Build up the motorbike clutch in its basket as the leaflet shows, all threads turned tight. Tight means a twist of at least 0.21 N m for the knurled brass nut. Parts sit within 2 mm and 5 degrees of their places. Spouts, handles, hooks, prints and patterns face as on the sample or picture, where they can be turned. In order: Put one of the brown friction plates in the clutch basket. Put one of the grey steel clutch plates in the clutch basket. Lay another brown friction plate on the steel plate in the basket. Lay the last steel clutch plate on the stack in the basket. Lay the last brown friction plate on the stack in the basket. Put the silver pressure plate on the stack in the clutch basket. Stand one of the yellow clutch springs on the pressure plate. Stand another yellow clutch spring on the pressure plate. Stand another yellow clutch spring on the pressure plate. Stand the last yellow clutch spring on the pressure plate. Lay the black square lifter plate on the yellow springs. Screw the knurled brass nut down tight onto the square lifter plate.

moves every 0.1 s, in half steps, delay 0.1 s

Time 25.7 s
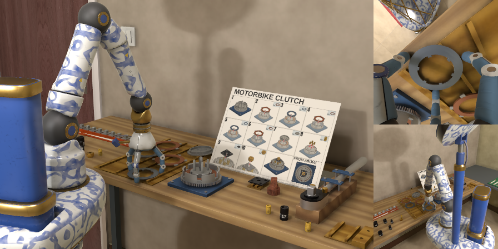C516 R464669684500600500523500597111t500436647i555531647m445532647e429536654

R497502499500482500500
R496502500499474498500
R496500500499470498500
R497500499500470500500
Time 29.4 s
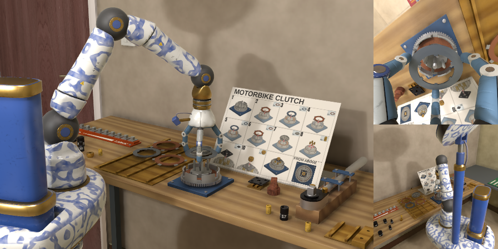C516 R514645668500600500512500599103t500441647i552530647m448529647e444539645

R497508497501500497500
R496520495
R496536495499500498500i494496500m505496500
R497548497
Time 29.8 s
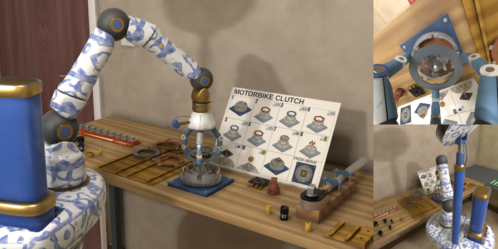C516 R514648668501600501513499599103t500441647i552530647m448529647e445539645

R497542499
R497528499
R497522497
R497520499
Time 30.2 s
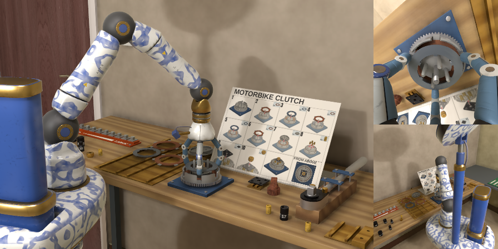C516 R514657668501600500512500599103t500440647i552529647m448529647e449542648

R496520500
R495518498t500503500i496497500m505498500
R497510497t500501500i498499500m501499500
Rt500499500i500501500m499500500
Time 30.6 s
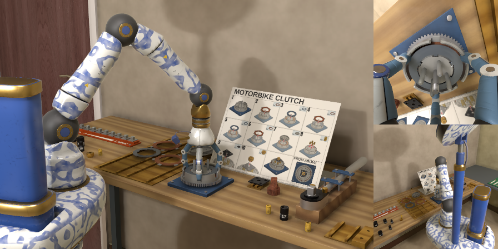C516 R514660668501600500512500599103t500440647i552530647m449530647e450543648

R497500499t500499500i501501500m498500500
Rt500498500i502501500m498500500
Rt500497500i502501500m497500500
Rt500496500i503502500m496501500
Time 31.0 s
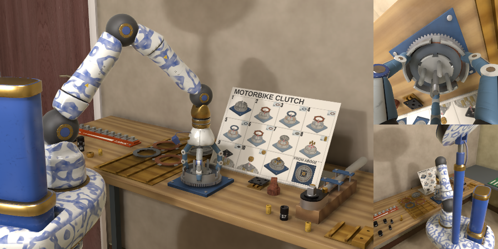C516 R514660668501600500512500599110t500436647i555531647m445531647e450543648

Rt500496500m496501500
Ri503501500
Rt500499500i501500500m498500500
Rt500501500
Ri499500500m500499500
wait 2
R497488499m501499500
R497472499502502499500t500496500i503502500m498501500
